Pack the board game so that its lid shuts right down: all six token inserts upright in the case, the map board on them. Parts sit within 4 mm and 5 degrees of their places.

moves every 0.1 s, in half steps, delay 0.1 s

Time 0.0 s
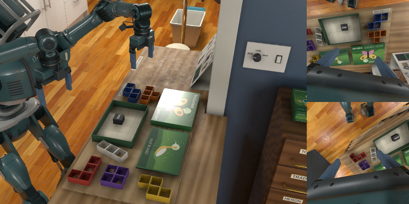C536 R414683498499600500557500582110e347642468 L488684562500600500557500582110e447650623

hold
B503499505
B509496518
B518493535
B526490551
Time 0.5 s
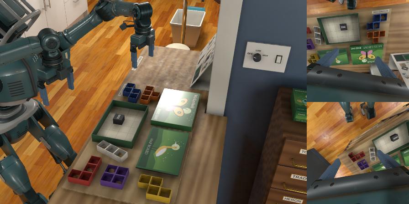C536 R418683499499600500554500584110e350642466 L489684565500600500554500584110e447650623

B531488562
B534488567
B533488565
B530489559
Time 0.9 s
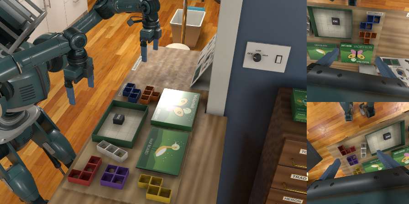C536 R439683502499600500538500593110e376642459 L497684581500600500538500592110e445650630

B524491548
B516494532
B507497515
hold
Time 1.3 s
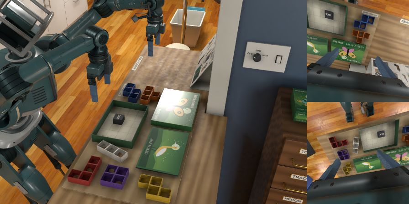C536 R453684507499600500526500597110e399642456 L501684593500600500526500597110e442650635

hold
hold
hold
hold
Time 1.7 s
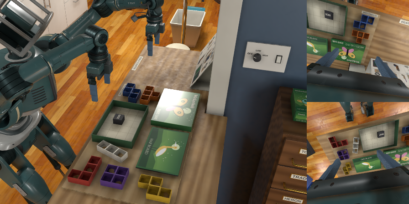C536 R453683507499600500526500597110e399642456 L500684593500600500526500597110e442650636

hold
R508508491500500500489 L493512505500500500485
R518518479498500498478 L484528509500500502471
R534532462499500496500 L473550515501500504500
R546544446499500494479 L461568521501500504466
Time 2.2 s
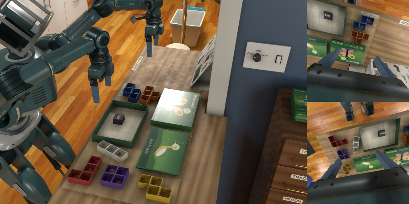C536 R455685505500600500526500597099e400643455 L499687594499600500526500597101e441651638

R556558434499500494500 L450586527501500506500
R561568429497500493486e511536474 L443598531502500509469e475538562
R564574427497500493500e511536476 L442602533502500509500e474540558
R562578425498500491487e513540476 L440602533500500508473e478552557
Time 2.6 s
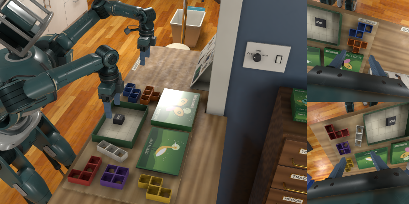C536 R466697492504600499526500597069e402650449 L489704599495600502526500597065e437659650

R562580425498500491500e515544478 L441602531500500508500e481564555
R564584425498500491487 L443600531502500509477e480570551
R566582426498500491500 L449586529503500507500
R564580425498500491487 L458572524
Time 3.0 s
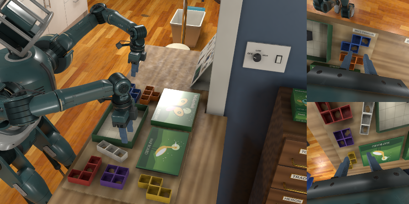C536 R479714476509600498526500597048e406659445 L476726606490599503526500597030e433671662

R564576425498500491500 L471548514501500504500
R562568427498500491488 L484528509
R556556436498500491500
R548544444497500493500 L498502502
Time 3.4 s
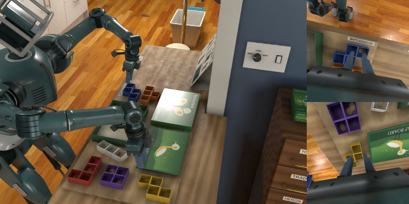C536 R492731460515599496526500597026e411670444 L470737610487599504526500597024e430678667

R536526462
R522512480499500496500
R510504492 L500500500
hold
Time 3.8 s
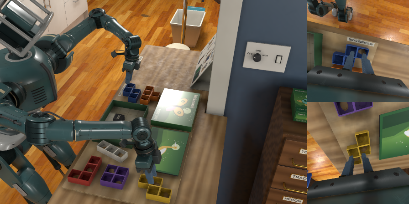C536 R500737452518598495526500597025e415677446 L469738610487599504526500597024e429678667

hold
hold
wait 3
R505506503500500502500
R509514508499500504500
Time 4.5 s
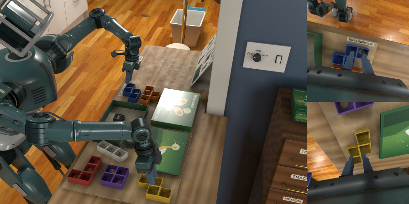C536 R501738451519598495526500597025e416677447 L469738610487599504526500597024e429678667

R509528508
R504534503
R500538500
R500536500
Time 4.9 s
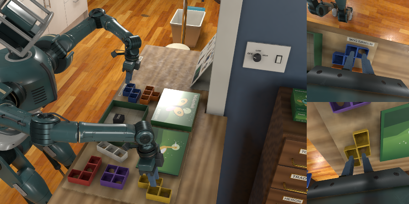C536 R502743453517598495526501597025e418680448 L469738610487599504526500597024e429678667

R502530500
R500520500
R500508500
hold
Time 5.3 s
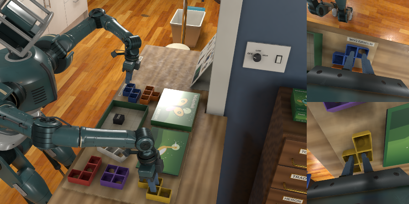C536 R502749452517598495526501597025e418683448 L469738610487599504526500597024e429678667

hold
R500500500500500500475
R500502500
hold
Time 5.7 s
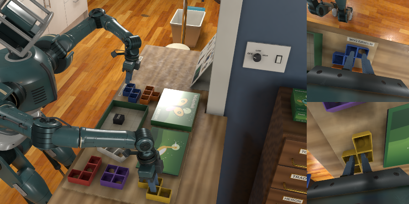C536 R502749452517598495526501597016e418683448 L469738610487599504526500597024e429678667

hold
hold
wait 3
R500488500
R500474500e499480504
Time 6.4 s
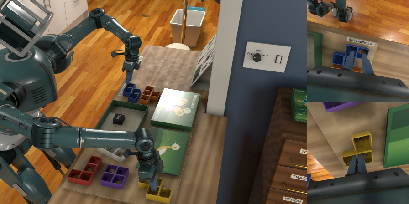C536 R502749452517598495526501597004e418683448 L469738610487599504526500597024e429678667

R500458500
R500446502
R498448510500504500500
R493458523500512500500
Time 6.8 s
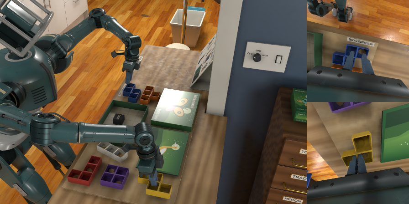C536 R502742453517598495526501597004e418678448 L469738610487599504526500597024e429678667

R488476549502522500500
R481492572502534500500
R476500591500544500500
R473500603500550500500
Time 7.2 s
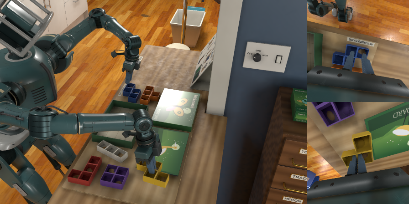C536 R499736464516598492544500590004e417672451 L469738610487599504526500597024e429678667

R472498611500554500500
R471498613502554500500e520470555
R472500611502554500500
R469500612500556498500
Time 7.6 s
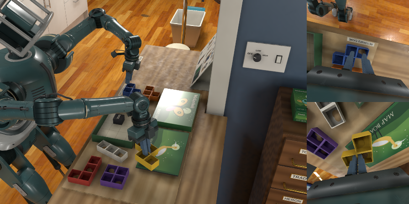C536 R493736485512598487572501570004e420667459 L469738610487599504526500597024e429678667

R470502610500556500500
R471502613500554500500
R471502613502554500500
R471502613500554498500e516494585
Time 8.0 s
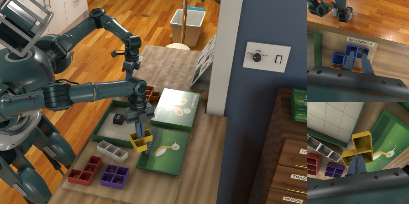C536 R487736508506598482593501536004e425664474 L469737610487599504526500597024e429678667

R472502611500556498500e513498588
R472502607500554498500e511506586
R474504597502548500500e507512577
R477504583502540500500
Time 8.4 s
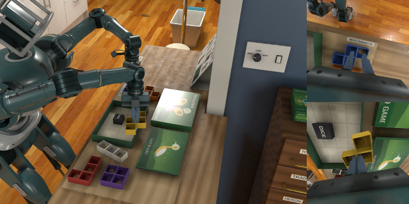C536 R481737532499598481600500497004e428664492 L469737610487599504526500597024e429678667

R485502556500528500500
R492500531500516500500e504512521
R498500512
hold
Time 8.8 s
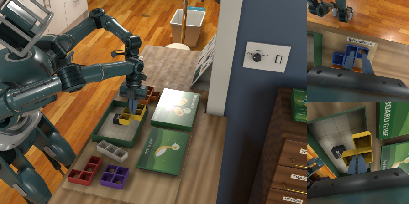C536 R477737545494598482597501475004e429667502 L469737610487599504526500597024e429678667

hold
hold
R500498500
hold
hold
R500500500
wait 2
R498502500
R496504501500502500500
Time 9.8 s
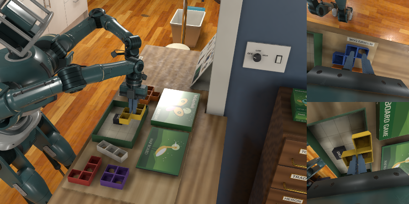C536 R477737545494598482597501475004e429667502 L469738610487599504526500597024e429678667

R496510501
R498516500
R500526500
R500532500e509524496
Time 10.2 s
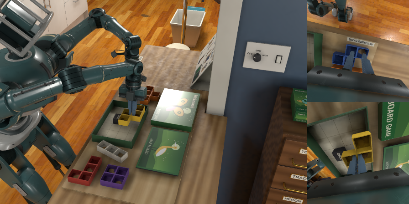C536 R477740546494598482597501474004e429668502 L469738610487599504526500597024e429678667

R500534500e510530492
R500530500e509526494
R500524500
R500516500
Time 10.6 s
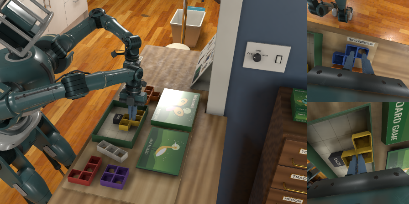C536 R477747546494598482597501474004e431673501 L469737610487599504526500597024e429678667

R500510500
hold
hold
R500502500500500500510
R500502500500500500507
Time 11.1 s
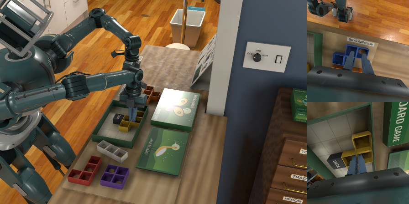C536 R477748546494598482597501474004e432674501 L469738610487599504526500597024e429678667

hold
hold
R500494500 L500504500500498500500
R500484500 L502510498
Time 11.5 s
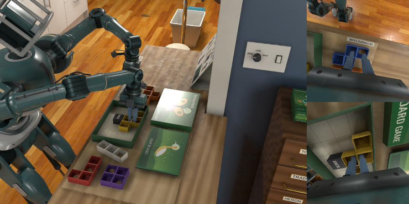C536 R477749546494598482597501474011e432675501 L469738610487599504526500597024e429678667

R500472500 L505520497
R500462500 L502530498e506516499
R499458494 L500536500e506524501
R497460485502500500500 L500536500e504524503
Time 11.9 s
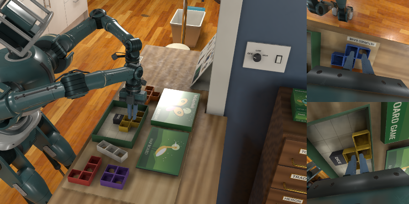C536 R477743546494598482597501474011e431672500 L470742610486599504525500597024e430679666

R495472464504500499507 L500532500e504514499
R492486439507500497500 L500522500
R487496414511500498510 L500512500500500500476
R483500394513500498500 L500506498
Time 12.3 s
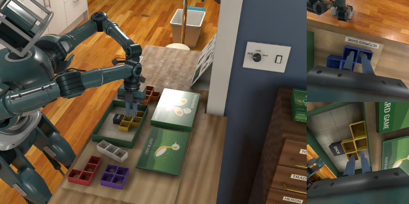C536 R476737538496599485597500474018e429666491 L470748610486599503525500597024e431683667

R483500384515500497500 L500504498
R481500380515500497500e452488376 L500502500
R479502380515498497500e444496385
R481504380515500497500e439506390
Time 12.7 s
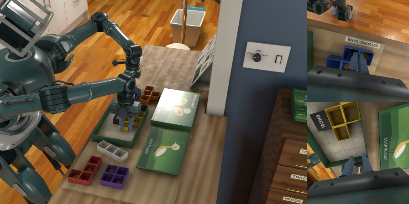C536 R471737511499600497597501474024e418663458 L470749609486599503525500597005e431683667

R481504380513500496500
R481506380513500496500
R483506391513500496500
R485506403513500496500
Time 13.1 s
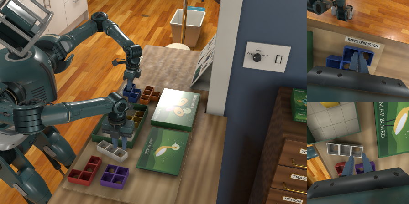C536 R468738489501600506597500475024e407666442 L470749610486599503525500597004e431683667

R490504429509500498500
R493504454504500499500
R497502477
R500500492
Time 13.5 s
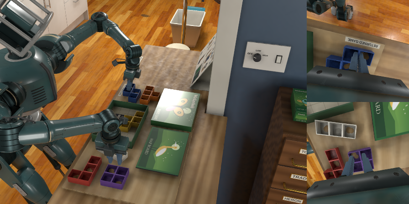C536 R465739472504599513597500475024e397671432 L470749609486599503525500597004e431683667

hold
hold
hold
L500488500
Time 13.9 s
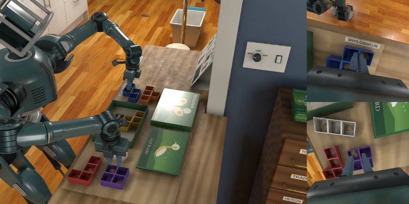C536 R465739471503599513597500475024e396671431 L470749610486599503525500597004e431683667

L500474500
L500456500
L500446498500498498500
L501450486500488500500
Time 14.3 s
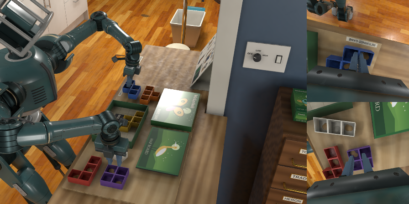C536 R465739471503599513597500475024e397671431 L470742610487599503525500597004e431682667

L502460470500474500500
L502476441500450500500
L501490414500428500500e537466460
L501500394500410500500
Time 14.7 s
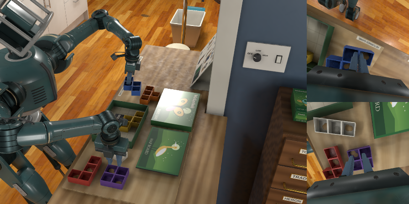C536 R465739472503599513597500475024e397671431 L470735601486599500499500600004e433678664

L502500380498398500500
L500502378498394500500e546466432
Re500494502 L501504376498394500500e544462423
L500506388498404498500e537466426
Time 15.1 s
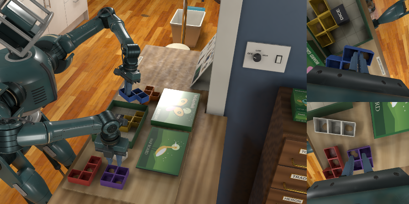C536 R465739471503599513597500475024e397671431 L470736576490599491432499573004e444671651

L501506404498418498500e530470431
L501504435498442500500e519478449
L502502462498466500500
L501500484498484500500
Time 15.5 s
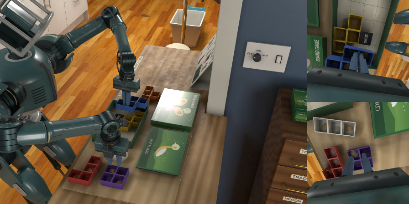C536 R465739471503599513597500475024e397670432 L469737558496599487404499529004e450664636

hold
hold
L500500500
hold
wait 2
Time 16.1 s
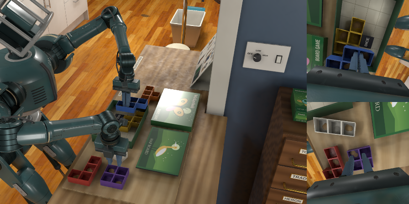C536 R465739471503599513597500475024e397670432 L470737557496599486403500525004e451664634

hold
L498504502502500498500
L498510502
L500516500
L500526500
L500532500
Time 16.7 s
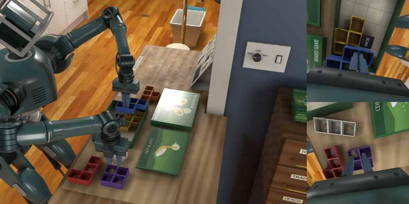C536 R465739471503599513597500475024e397670432 L469739557497599487403500525004e451664634

L500534500
L500530500
L500524500
L500516500
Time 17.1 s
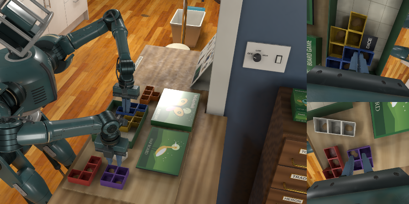C536 R465739471503599513597500475024e397670432 L469747557497599487403500525004e453667633

hold
L500502500
hold
hold
L500502500500500500510
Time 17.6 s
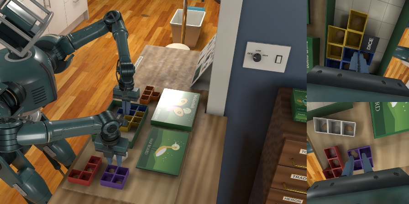C536 R465739471503599513597500475024e397670432 L469748557497599487403500525004e453668633

L500502500500500500507
hold
hold
R502504498 L500494500
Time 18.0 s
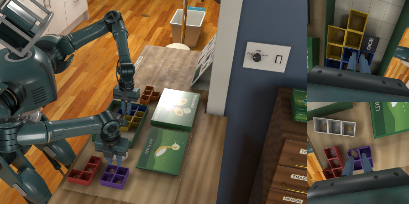C536 R465739471503599513597500475024e397670432 L469748557497599487403500525011e453668633

R505508497502500500500 L500484500
R505518497 L500470500
R502528498 L500458500
R500534498 L506456509502500500500
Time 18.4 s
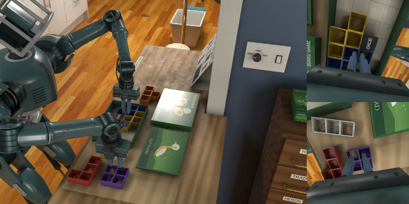C536 R466741471503599514597500475024e397672432 L469745557497599487403500525011e453667633

R500532500 L516464524506500499500e487484512
R500528500 L533476548511500498510e487486516
R500520500 L552490576517500495500e485494524
R500514500500500500476 L568500599522500494507e486502528
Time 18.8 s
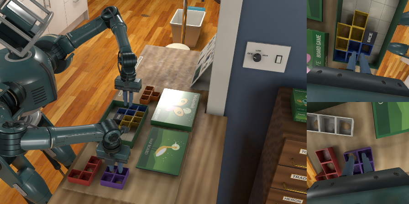C536 R466747471503599514597500475024e398674431 L473737562498600491403500526017e450664636

L577504612526500495500e492518529
R500502500 L577506612526500495500e497526526
L571510604524500495500
L556508585520500494500
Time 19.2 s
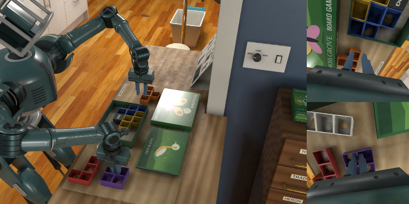C536 R466749471503599514597500475005e399675431 L489738584502600508403500526024e448667642

R500500500 L538506555513500496500e502518509
L521504529509500498500e505520505
hold
hold
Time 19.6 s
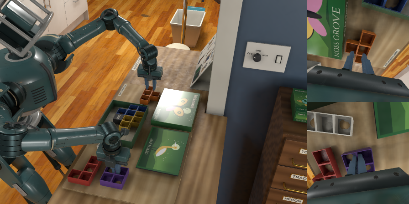C536 R466749471503599514597500475004e399675431 L498739597504598518403499526024e448671644

hold
hold
R500488500
R500472500
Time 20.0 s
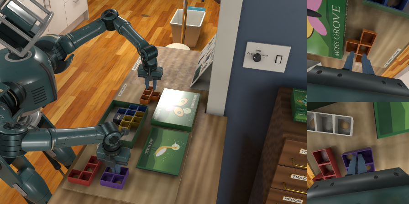C536 R466749471503599514597500475004e399675431 L498739597505598519403500526024e448671644

R500454500 L500500500
R499444504
R499448516
R493460533
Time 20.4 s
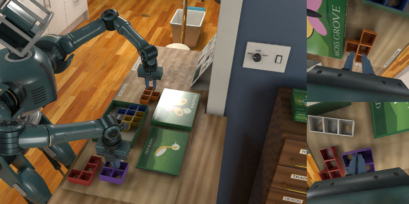C536 R466740471503599514597500475004e397671432 L498739597505598519403500526024e448671644

R487478565e514476519
R483492593e525474529
R479500614e537476540
R477500626e543478548
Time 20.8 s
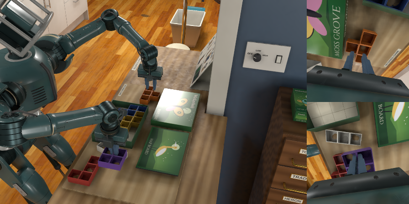C536 R464736484503599513597500475004e400667435 L498739597505598519403500526024e448671644

R476500630e548476557
R476500630e548476565
R475502632e550478575
R476504630e549482581
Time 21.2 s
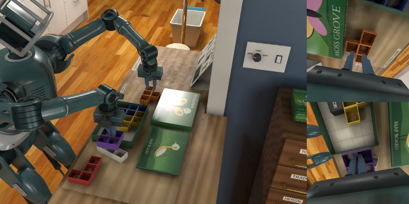C536 R459736511503599513597500475004e410662447 L498739597505598519403500526024e448671644

R476504618e541486580
R480504598e532490572
R488502567
R494502540
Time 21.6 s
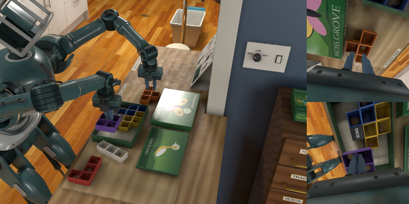C536 R454737536503599513597500475004e419659465 L498739597505598519403500526024e448671644

R497500516
hold
R500498500
R500500500
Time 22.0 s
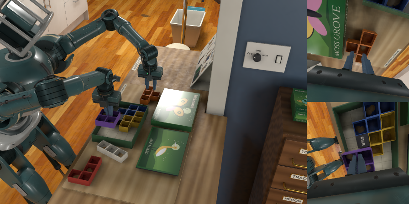C536 R453737541503599514597500475004e421659469 L498739597505598519403500526024e448671644

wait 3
R502500498
R505500497
R505500495
R505502497498500502500
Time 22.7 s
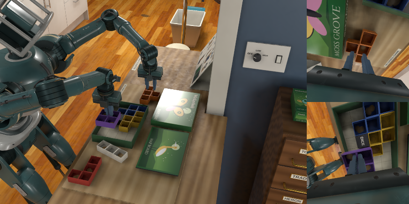C536 R453737541503599514597500475004e421659468 L498739597505598519403500526024e448671644

R502510498
R500518500
R500526500
R500532500
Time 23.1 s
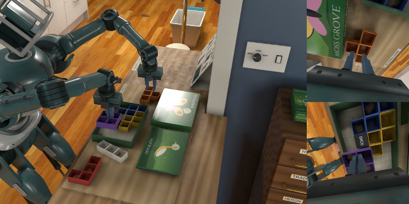C536 R454739541502599513597501475004e422660469 L498739597505598519403500526024e448671644

R500534500
R500532500
R500524500
R500518500
